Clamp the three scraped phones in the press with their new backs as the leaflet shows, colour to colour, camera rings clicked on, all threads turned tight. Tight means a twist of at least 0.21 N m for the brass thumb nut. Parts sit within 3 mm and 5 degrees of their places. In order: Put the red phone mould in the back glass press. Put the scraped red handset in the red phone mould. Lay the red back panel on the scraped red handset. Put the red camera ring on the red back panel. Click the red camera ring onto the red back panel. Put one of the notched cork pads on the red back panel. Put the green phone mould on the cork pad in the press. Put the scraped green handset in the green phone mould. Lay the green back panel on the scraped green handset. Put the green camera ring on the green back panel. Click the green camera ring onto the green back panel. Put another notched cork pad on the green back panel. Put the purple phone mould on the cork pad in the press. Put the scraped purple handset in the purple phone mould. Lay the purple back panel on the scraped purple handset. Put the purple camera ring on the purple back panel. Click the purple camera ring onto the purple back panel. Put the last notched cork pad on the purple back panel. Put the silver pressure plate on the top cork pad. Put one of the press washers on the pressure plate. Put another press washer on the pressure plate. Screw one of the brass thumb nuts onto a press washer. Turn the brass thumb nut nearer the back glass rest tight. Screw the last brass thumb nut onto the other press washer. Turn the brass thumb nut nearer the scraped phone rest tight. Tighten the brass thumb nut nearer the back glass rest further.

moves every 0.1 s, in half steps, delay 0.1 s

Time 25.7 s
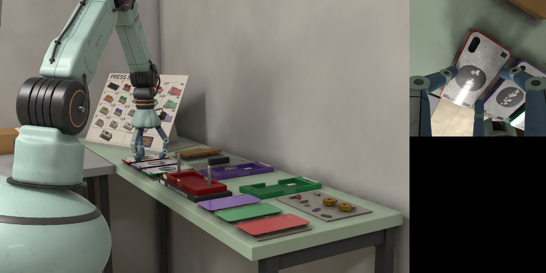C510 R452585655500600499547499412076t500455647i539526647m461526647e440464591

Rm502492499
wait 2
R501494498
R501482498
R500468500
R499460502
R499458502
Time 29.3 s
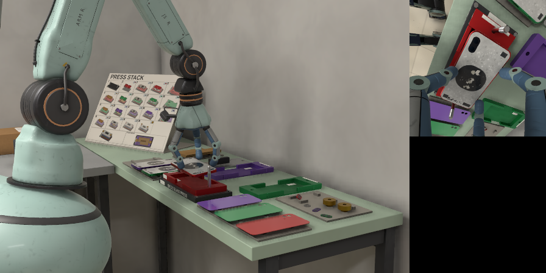C510 R493574581507599508588491547076t500455647i538526647m462526647e443442549

R500512500
hold
R500500500
hold
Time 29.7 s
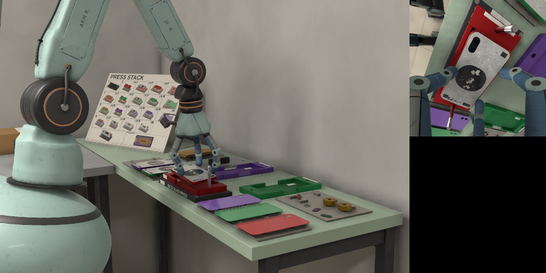C510 R493577581507599508588490547076t500455647i538526647m462526647e446443552

hold
R499500502
R501504503499500502500
R501508503
R500510500
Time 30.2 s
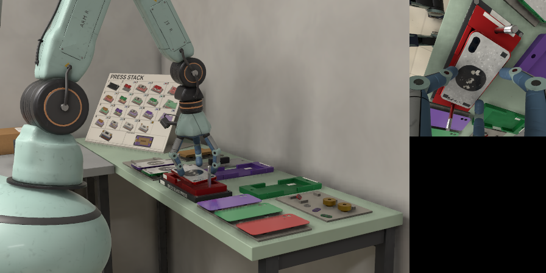C510 R493578581506600507588491547076t500455647i538526647m462526647e447444552

R501508498
R501504496
R501502498496500499500
R499504502493500495500
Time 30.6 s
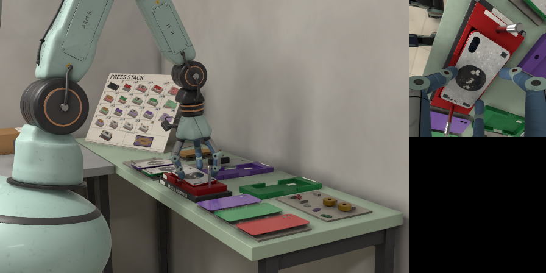C510 R493580581506600507588491547076t500455647i538526647m462526647e448444553

R497504503
R497504501
R498506499
R500508500
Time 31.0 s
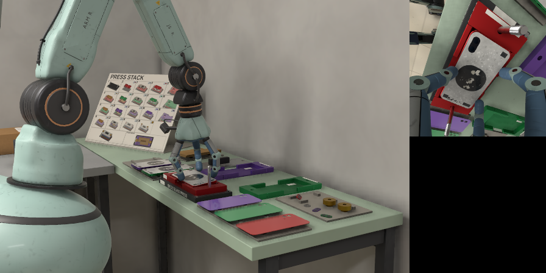C510 R493581581508600504588491547076t500455647i538526647m462526647e448445554

R500506500
hold
hold
hold
R500500500t500504500i499496500m501496500
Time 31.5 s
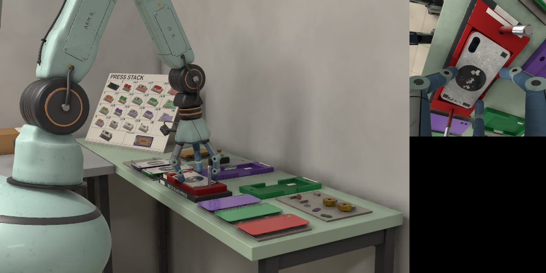C510 R493582581508600504588491547076t500455647i538526647m462526647e449445555

R500498500t500501500i500500499m500500499
R500488500t500498500i502501500m498501500
R500474500t500496500i504503500m496502500
R500456500t500488499i509504500m491504500
R500444500i508502500m492502500
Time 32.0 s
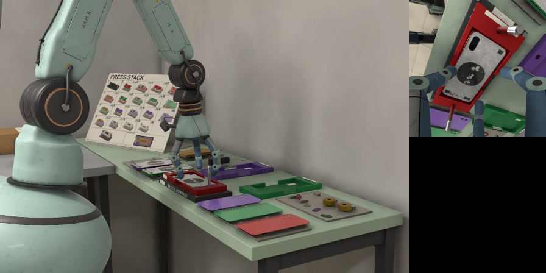C510 R493578581508600504588491547082t500452647i541527646m459527647e447444553

R500444500t500494500m494501500
R500452500
R500472500
hold
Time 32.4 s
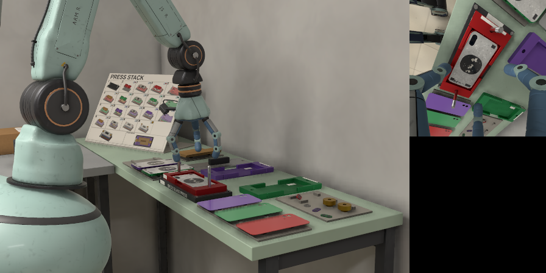C510 R493567581508600504588491547096t500444647i548529646m452528647e439440547

hold
hold
R505494491500504500500
R513490477499510502500
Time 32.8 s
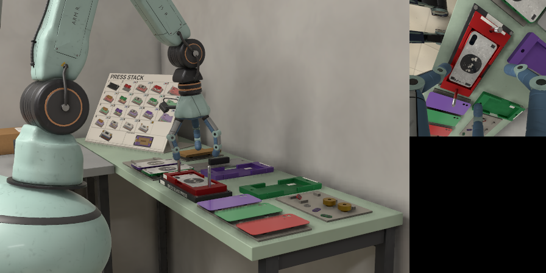C510 R493567581508600504588491547096t500444647i548529646m452528647e438440547

R525492454501520503500
R535498432501530503500
R542500417501540503500
R547500411501546504500
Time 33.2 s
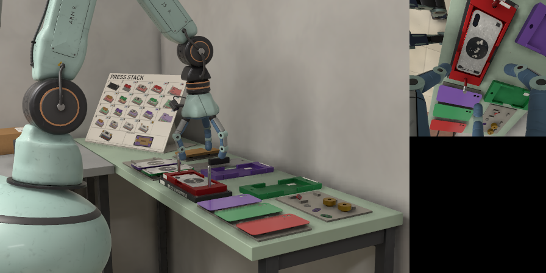C510 R499565569507600504595492530096t500444647i548529646m452528647e438440545

R550500407501550504500
R547500409501554504500
R546500412499554504500
R544500414499554504500
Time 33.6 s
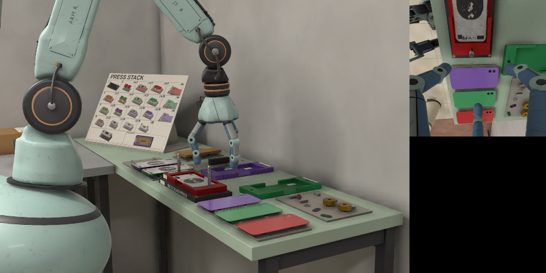C510 R508565552505600504600495497096t500444647i548529646m452528647e444441543

R545502414499554502500
R545502414499554502500
R544504414497554503500
R544510412497554503500
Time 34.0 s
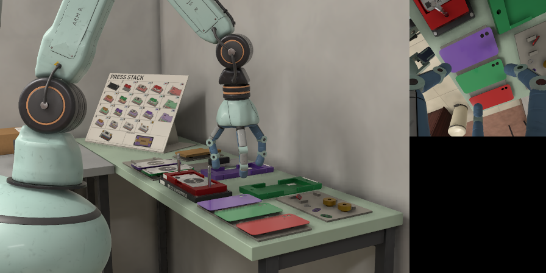C510 R519565531503600502588499452096t500444647i548529646m452528647e453443540

R546522412499552504500
R545536414499550502500
R542548419497546501500
R536554430497540501500
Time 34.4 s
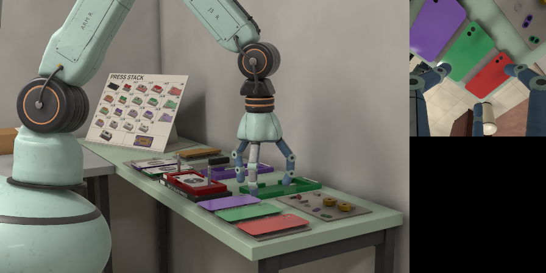C510 R528570514501600501566501425096t500444647i548529646m452528647e466449533

R528550446497528501500
R520538462498516499500
R512520479
R505508493
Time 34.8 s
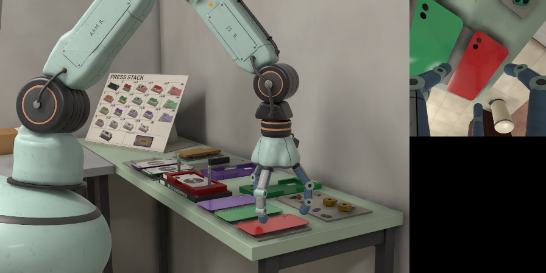C510 R534581501499600500547500412096t500444647i548529646m452528647e477456526

R501502498498500499500
R500500500
hold
hold
R501510503
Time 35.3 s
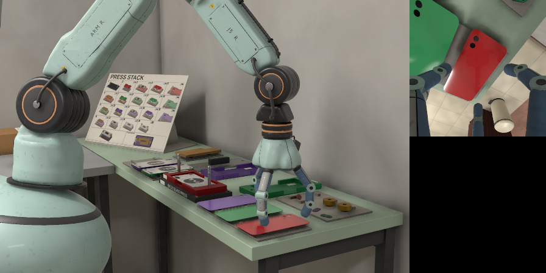C510 R534581500500600499547500412096t500444647i548529646m452528647e478457525

R503522503
R502524501503500499500
R500520500
hold
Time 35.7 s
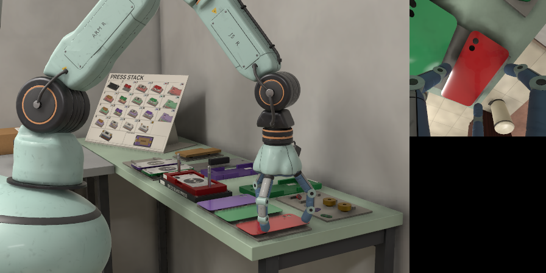C510 R535585501500600500547500412096t500444647i548529646m452528647e480459525

hold
hold
R500500500
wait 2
Rt500512500i493495500m507495500
hold
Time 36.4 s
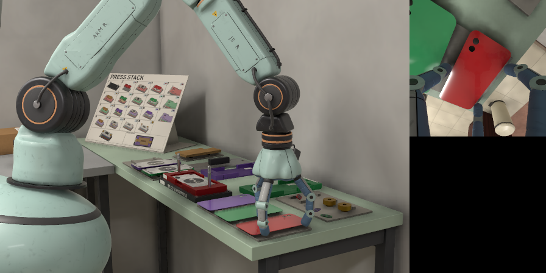C510 R535586501500600500547500412096t500444647i548529646m452528647e481459524

Rt500512500i493495500m507495500
Rt500511499i493495500m507495500
Rt500511498i493495499m507495499
Rt500511498i494494499m506494499
